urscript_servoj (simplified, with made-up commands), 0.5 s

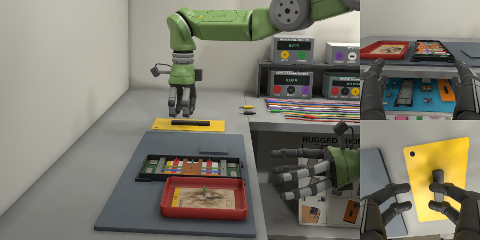R joints 27 13 47 28 146 107 -143, 531 -422 35, -1 1 -100, -13 -99 0, 30, tips 18 -23 131, 18 23 130, -18 23 131, -18 -23 131. L joints -98 -19 2 84 64 115 -14, 303 3 27, 99 1 -17, 1 -100 0, 126, tips 18 74 147, 18 -74 147, -18 -74 146, -18 74 147. Torso joints 767. Base. Camera 428 1026 379, 7 -97 -24, -100 -8 1
right: servoj([0.4629, 0.2237, 0.8177, 0.4931, 2.5496, 1.8671, -2.4998])
right: rq_move(195)
right: set_thumb([0.018, -0.023, 0.131])
right: set_index([0.018, 0.023, 0.130])
right: set_middle([-0.018, 0.023, 0.131])
right: set_ring([-0.018, -0.023, 0.131])
left: servoj([-1.7027, -0.3350, 0.0420, 1.4617, 1.1192, 2.0005, -0.2440])
left: rq_move(0)
left: set_thumb([0.018, 0.074, 0.147])
left: set_index([0.018, -0.074, 0.147])
left: set_middle([-0.018, -0.074, 0.146])
left: set_ring([-0.018, 0.074, 0.147])
set_torso([0.767])
set_base([0.000, 0.000, 0.0000])

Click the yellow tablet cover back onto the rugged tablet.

right: servoj([0.5291, 0.4058, 0.6350, 0.3983, 2.6123, 1.7277, -2.6249])
right: set_thumb([0.018, -0.023, 0.130])
left: servoj([-1.7039, -0.3350, 0.0419, 1.4614, 1.1181, 2.0027, -0.2440])
set_base([0.000, 0.000, -0.0001])
